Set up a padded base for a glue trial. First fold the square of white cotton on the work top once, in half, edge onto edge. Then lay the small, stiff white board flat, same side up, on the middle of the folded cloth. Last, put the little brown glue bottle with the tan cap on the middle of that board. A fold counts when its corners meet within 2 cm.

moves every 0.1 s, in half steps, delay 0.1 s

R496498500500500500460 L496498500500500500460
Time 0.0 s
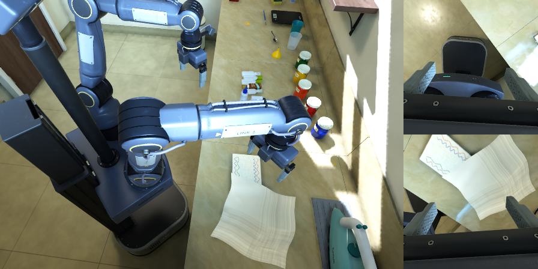C555 R551654331500600500562500421110e474587317 L494647419500600500562500421110e417586432

R497514508500492500500 L493504507500498500460
R498540522500482500500 L487512515500492500460
R499564538500470500500 L480518524500488500500
R498584550500460500500 L477522530500484500460
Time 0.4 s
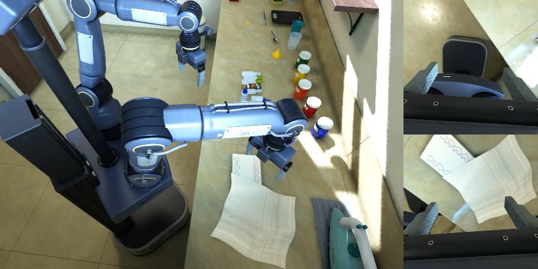C555 R551661334500600500569500427099e476587317 L493649421500600500565500424096e416586432

R497596556500454498500 L473528536500480500460
R497600556500454498500 L469532541500480498460
R497602554500456500500 L467532541500480498461
R496602551500460500500 L469530539500480500500
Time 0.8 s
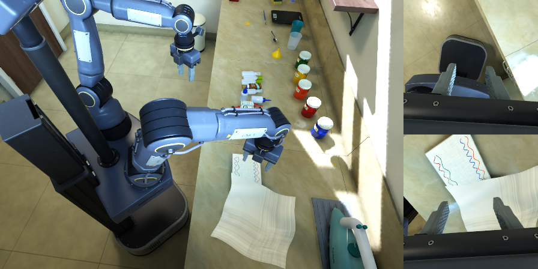C555 R551683346500600500589500455070e484590319 L487656430500600500575500434039e410585435

R498600540502472498500 L475526532500482500500
R497600530502484498500 L477522530500484500500
R498582518500492500500 L480518524500488500500
R499562510 L485514517500492500500
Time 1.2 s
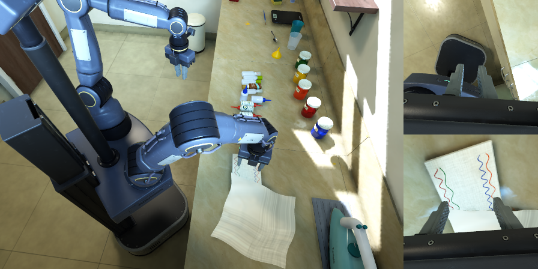C555 R551705354500600500596500472070e498595322 L482661437500600500583500444021e406585437

R499534506 L491508511500494500500
R496512502
L496498500
hold
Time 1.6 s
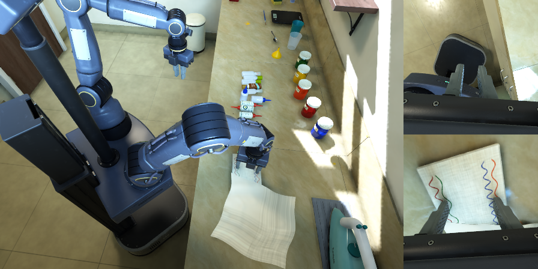C555 R551712355500600500596500473070e504598324 L481663439500600500585500447021e405585438

hold
hold
hold
R498496500 L496498500
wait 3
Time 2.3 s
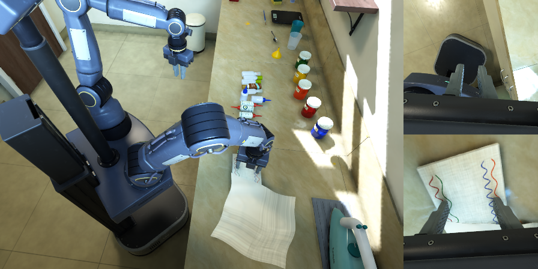C555 R551711355500600500596500473070e504598324 L481663439500600500585500447021e405585438

R496500500
R496504500
R498508500
R498510500
R498510498
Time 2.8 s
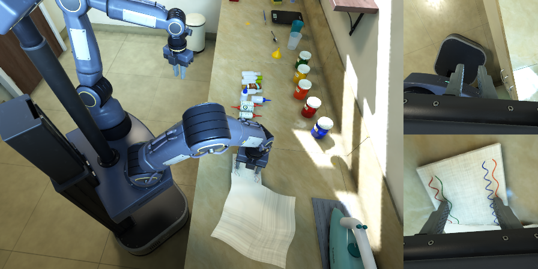C555 R551713355500600500596500473070e504599324 L481663439500600500585500447021e405585438

R498508498
R498498500
hold
hold
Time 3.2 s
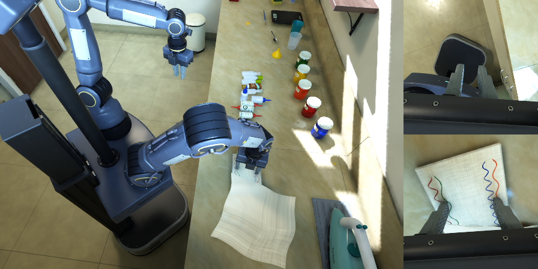C555 R551713356500600500596500473070e505599325 L481663439500600500585500447021e405585438

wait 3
R498502498
R498504498
hold
R496504500
R497504514
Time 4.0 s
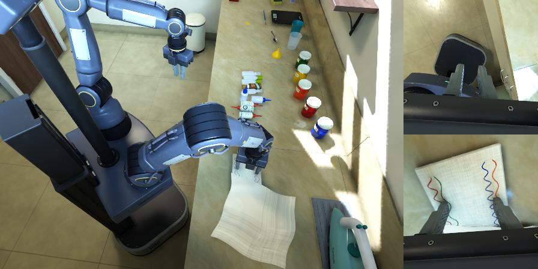C555 R551713356500600500596500473070e505599324 L481663439500600500585500447021e405585438

R497504530
R494504547500500500500
R493504559
R494504565
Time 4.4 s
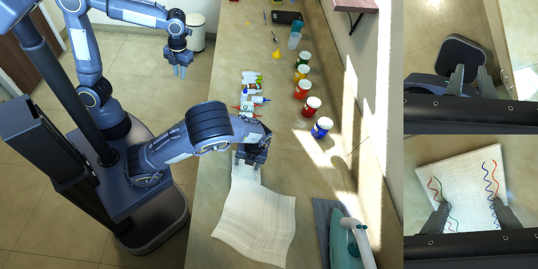C555 R551713362500600500596500473070e507600327 L481663439500600500585500447021e405585438

R492504569500498500500
R484506566500488500500
R473506561500480500500
R462506546500472500500
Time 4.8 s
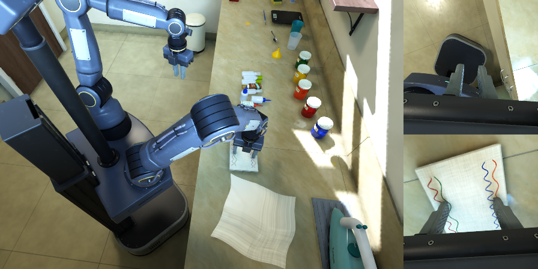C555 R549713375500600500597500476070e510601334 L481663439500600500585500447021e405585438

R455506532500466500500
R454506524500464500500
R454506522500464500500
R454506520500464500500
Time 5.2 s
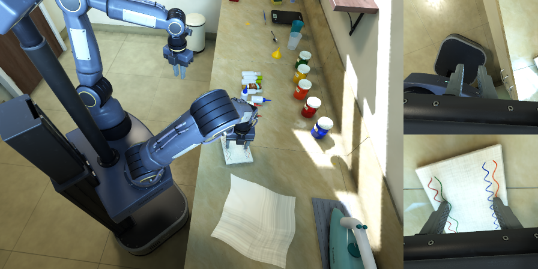C555 R541713383500600500600500499070e509601336 L481663439500600500585500447021e405585438

R454506520500464500500
R454506520500464500500
R454506520500464500500
R454506520500462500500
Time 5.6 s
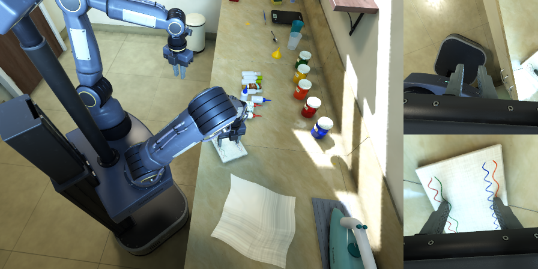C555 R533713388500600500597500525070e508600337 L481663439500600500585500447021e405585438

R458506520500462500500
R458506520500464500500
R456506520500464500500
R456506520500464500500
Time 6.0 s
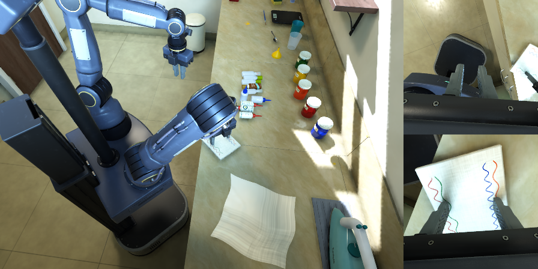C555 R524713392500600500586500550070e508599339 L481663439500600500585500447021e405585438

R457506518500466500500
R465506515500472500500
R475506510500480500500
R482506506500488500500
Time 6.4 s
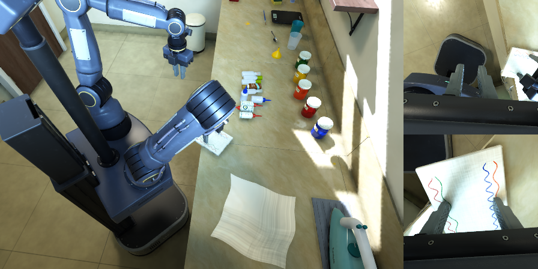C555 R516713397500600500572500570070e508599341 L481663439500600500585500447021e405585438

hold
hold
R496506498
R496500498500500500460 L500500496
R496476496500500500460 L514510475500498500500
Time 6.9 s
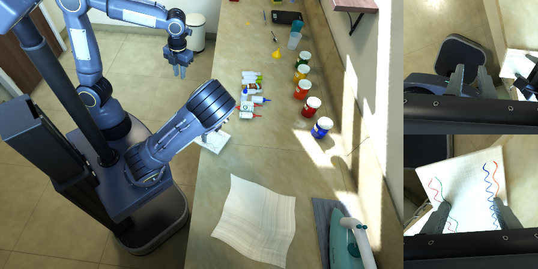C555 R514713397500600500568500573070e508599342 L481663439500600500585500447021e405585438

R497448486500504500460 L529522447
R499446444500520500460 L545532420500496500500
R499466402500536500500 L558540401500494500500
R499484380500544500500 L561544394500494498500
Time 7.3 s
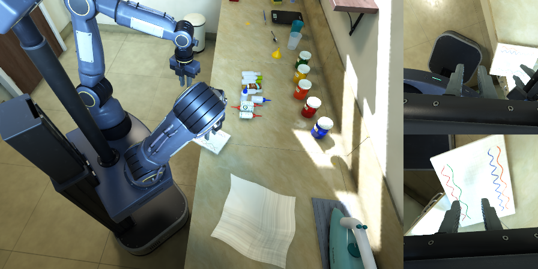C555 R514704389500600500575500566030e501595334 L489669425499600500586500449021e413586434

R501490373500548500500 L561546394500494498500
R501492369500548500500 L563546394500494498500
R498494368500548500500 L565546394500494498500
R499494372498548500500 L563546396500494498500
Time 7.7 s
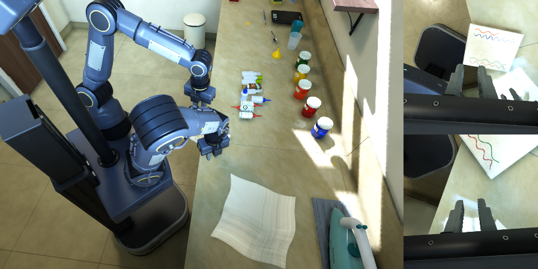C555 R514702360500600501594500534021e481588319 L503679402500600500589500454021e431590422

R499492374498548500500 L561546396498494500500
R499492370498550500500 L563546392498492500500
R499494370498548500500 L563544394500492498500
R501494369498548500500 L563546394500494498500
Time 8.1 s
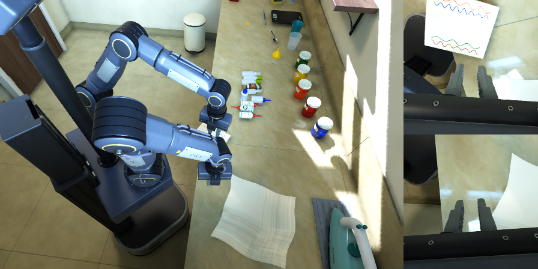C555 R515701332500600501600500497021e464586316 L518689378499600500591501459021e448602407

R501498371498546500500 L563548396498494498500
R500514382498538500500 L558554407
R501532396498528500500 L549558419500498498500
R501540424498514500500 L535556441500498498500
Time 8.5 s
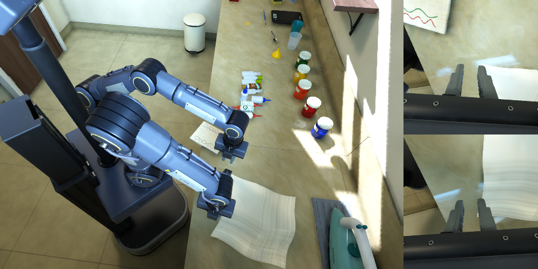C555 R515703305500600501594500466021e463585318 L531701357499600500592501462021e461622392

R500540456 L521544464
R498524480 L511524485
hold
hold
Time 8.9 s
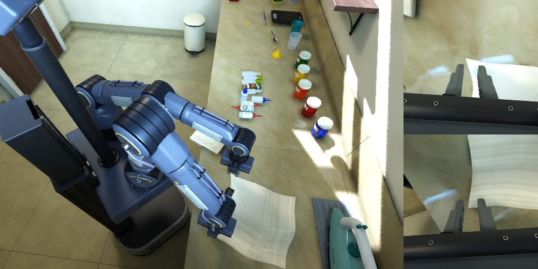C555 R515710296500600500593500463021e474587317 L536710349500600500593500463021e466638385

R498498502500500500500
R498500500
hold
hold
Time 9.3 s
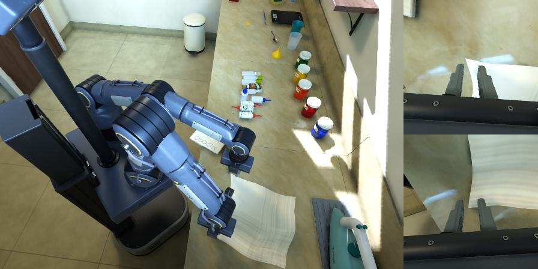C555 R515710296500600500593500463021e474587317 L536709350500600500593500463021e466638385

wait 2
R498512496500498500500 L494512497500496500500
R495526492500494500500 L490528495500494500500
R495528492 L492532495500496500500
R498522496500498498500 L496524498
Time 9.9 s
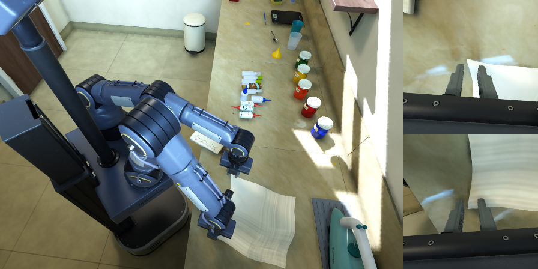C555 R515713295500600500594500465021e478588316 L535712349500600500594500465021e466639384

R498512498 L496514500
hold
L496500500500498500500
hold
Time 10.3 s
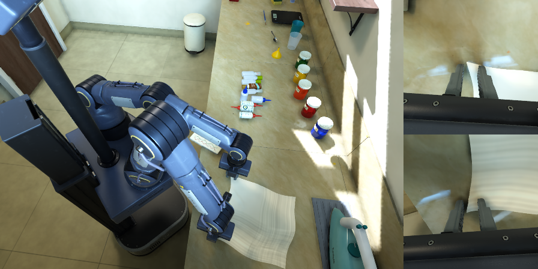C555 R515716294501600500594499466021e481589316 L535716349500600500594500466021e467640384

hold
hold
L498502500
hold
hold
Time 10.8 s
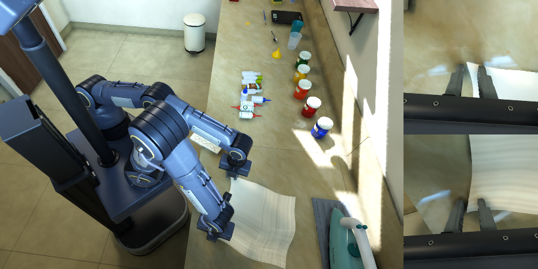C555 R515716294501600500594499466021e481589316 L535716349500600500594500466021e467640384

R498500500500500502478 L498502500500500500479
hold
hold
hold
R498500502
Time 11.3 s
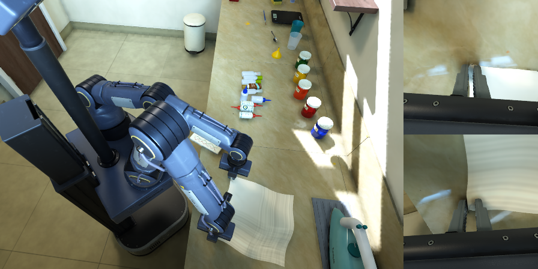C555 R515716294500600500594500466006e481589316 L535716348500600500594500466001e467640384

hold
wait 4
R498498502 L498500500
R498494502 L498496500
R500482500 L498484500
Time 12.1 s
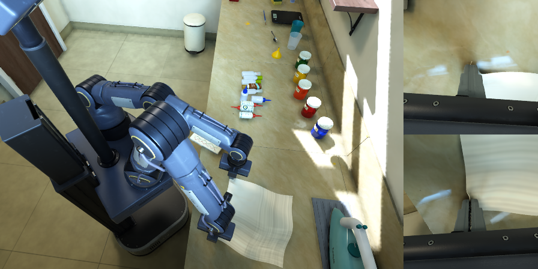C555 R515716294500600500594500465002e481589316 L535716348500600500594500466000e467640384

R502470498 L500470500
R502464500 L502462500
R502464500 L500464500
R500478500 L500478500
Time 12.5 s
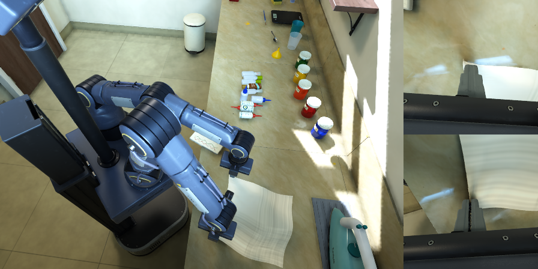C555 R516710294500600500594500466002e476588317 L536711348500600500594500466000e466639384

R498492500
hold
hold
L496498500
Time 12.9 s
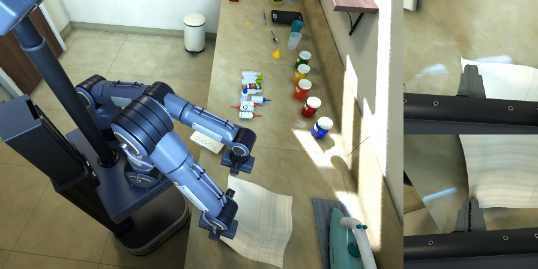C555 R516708294500600500594500466002e474587317 L536708348500600500594500466000e466639384

hold
hold
R496500500 L496498500
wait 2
L496500500
hold
L496498500500500500524
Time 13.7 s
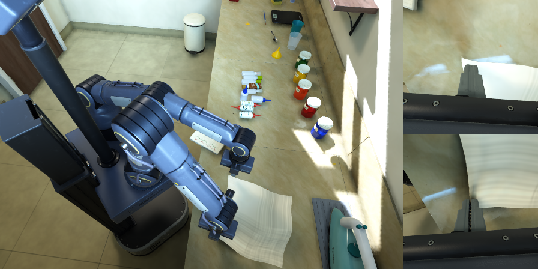C555 R516708294500600500594500466002e474587317 L536708348500600500594500466000e466639384

hold
L498498500
hold
hold
hold
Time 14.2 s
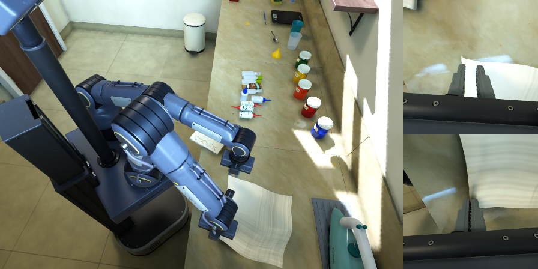C555 R516708294500600500594500466002e474587317 L536708348500600500594500466023e466639384

L494508499
L487524493
L487534491
L489538493
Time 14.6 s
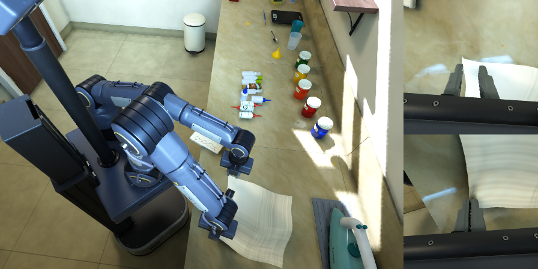C555 R516708294500600500594500466002e474587317 L535711347500600500594500466024e466639383

L492528497
L496512500
hold
hold
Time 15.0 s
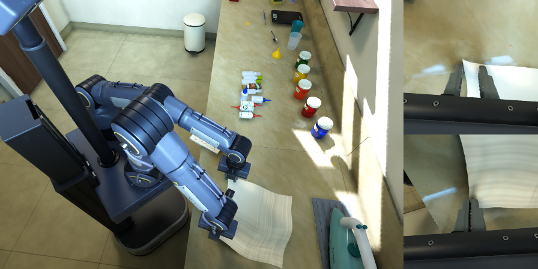C555 R516708294500600500594500466002e474587317 L534716346500600500594500466024e466640383

L494504503500500500476
hold
hold
hold
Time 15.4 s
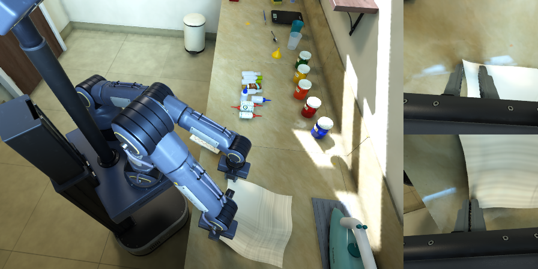C555 R516708294500600500594500466002e474587317 L534716346501600500594499466021e466639383

hold
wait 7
L496502502
L496496500
L498486500
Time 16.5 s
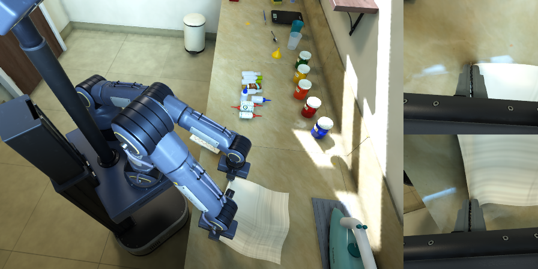C555 R516708294500600500594500466002e474587317 L533716346500600499594499466002e466639383

L502472500
L502462500
L502464500
L500476500
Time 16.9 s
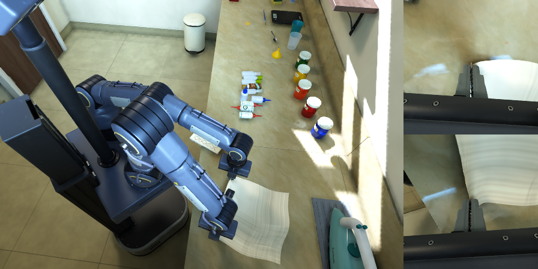C555 R516708294500600500594500466002e474587317 L534711346500600500594500466002e466638383

hold
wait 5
L498500502
hold
hold
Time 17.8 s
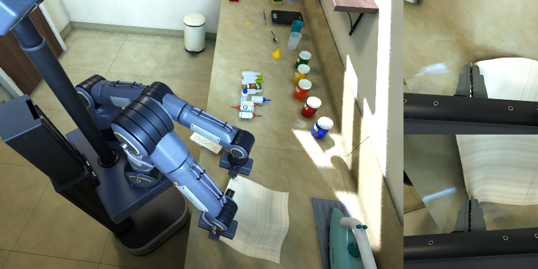C555 R516708294500600500594500466002e474587317 L534708346500600500594500466002e466638383

hold
R471490511 L473490510
R444480521 L446480523
R426474527 L426470531
R422474529 L422472531
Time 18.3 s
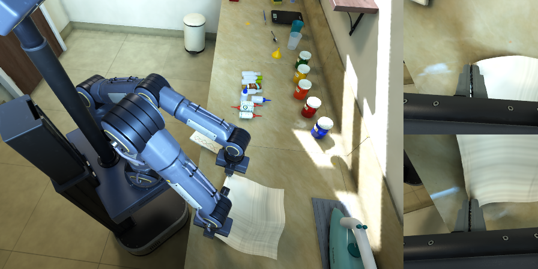C555 R510706296500600500594500466002e466586318 L529706348500600500594500466002e462628385

R422470529 L422470531
R430464526e399500539 L430464530
R471450511e428504530 L471450515
R518440494e469504511 L520442496
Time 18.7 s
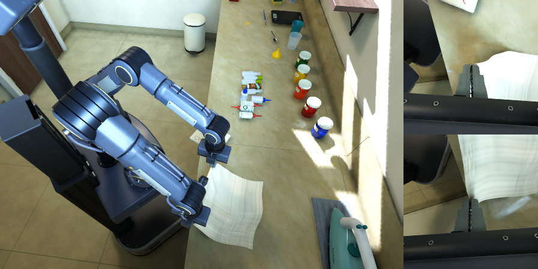C555 R494700302501600500594499466002e444585325 L513700355501600499594499466002e450610391

R554452479e519498488 L557454481
R570474474 L570476476
R566494476 L564494478
R549502484 L549502484
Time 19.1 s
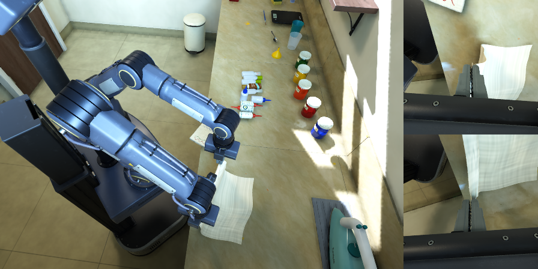C555 R503690299500600500594500466002e446584324 L523690352500600500594500466002e455616389

R525502492 L525502492
hold
hold
hold
